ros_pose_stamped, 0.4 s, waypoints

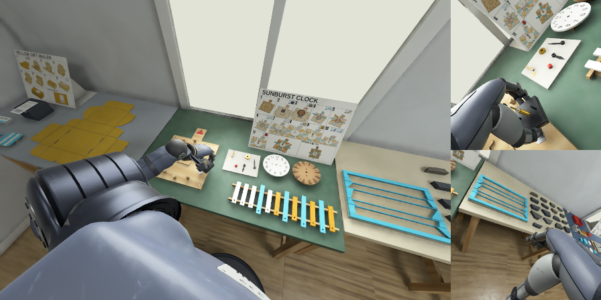R 351 -480 242, 0 0 -100, 100 0 0, 96, tips 15 -12 123, 21 106 124, 4 106 125, -13 107 122, -28 104 102. L 380 383 66, -1 1 -100, -100 0 1, 51, tips 15 -13 124, 24 -79 126, 7 -79 125, -10 -43 56, -22 -42 51. Base. Head 39 52. Camera 108 49 703, 48 39 -78, 63 -78 0
right_pose: {position: {x: 0.3507, y: -0.4802, z: 0.2422}, orientation: {x: 0.707, y: 0.707, z: 0.000, w: 0.000}}
right_gripper: {position: 0.0960}
right_thumb: {thumb_x: 0.0150, thumb_y: -0.0121, thumb_z: 0.1230}
right_index: {index_x: 0.0211, index_y: 0.1057, index_z: 0.1242}
right_middle: {middle_x: 0.0040, middle_y: 0.1064, middle_z: 0.1253}
right_ring: {ring_x: -0.0125, ring_y: 0.1068, ring_z: 0.1216}
right_little: {little_x: -0.0282, little_y: 0.1044, little_z: 0.1022}
left_pose: {position: {x: 0.3804, y: 0.3835, z: 0.0664}, orientation: {x: -0.707, y: 0.707, z: 0.004, w: 0.000}}
left_gripper: {position: 0.0506}
left_thumb: {thumb_x: 0.0152, thumb_y: -0.0129, thumb_z: 0.1244}
left_index: {index_x: 0.0237, index_y: -0.0785, index_z: 0.1256}
left_middle: {middle_x: 0.0065, middle_y: -0.0785, middle_z: 0.1255}
left_ring: {ring_x: -0.0101, ring_y: -0.0432, ring_z: 0.0556}
left_little: {little_x: -0.0221, little_y: -0.0421, little_z: 0.0505}
base: {forward: 0.0000, left: 0.0000, turn_left: 0.000}
head: {pan: 0.682, tilt: 0.899}

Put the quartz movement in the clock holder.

right_pose: {position: {x: 0.3511, y: -0.4808, z: 0.2418}, orientation: {x: 0.707, y: 0.707, z: 0.000, w: 0.000}}
right_thumb: {thumb_x: 0.0149, thumb_y: -0.0120, thumb_z: 0.1231}
right_index: {index_x: 0.0211, index_y: 0.1056, index_z: 0.1242}
right_middle: {middle_x: 0.0039, middle_y: 0.1063, middle_z: 0.1253}
right_ring: {ring_x: -0.0126, ring_y: 0.1067, ring_z: 0.1216}
right_little: {little_x: -0.0282, little_y: 0.1043, little_z: 0.1022}
left_pose: {position: {x: 0.3758, y: 0.4280, z: 0.0723}, orientation: {x: -0.467, y: 0.884, z: 0.003, w: 0.001}}
left_gripper: {position: 0.0362}
left_thumb: {thumb_x: 0.0162, thumb_y: -0.0339, thumb_z: 0.1213}
left_index: {index_x: 0.0226, index_y: -0.0674, index_z: 0.1242}
left_middle: {middle_x: 0.0060, middle_y: -0.0664, middle_z: 0.1224}
left_ring: {ring_x: -0.0102, ring_y: -0.0434, ring_z: 0.0555}
left_little: {little_x: -0.0214, little_y: -0.0413, little_z: 0.0509}
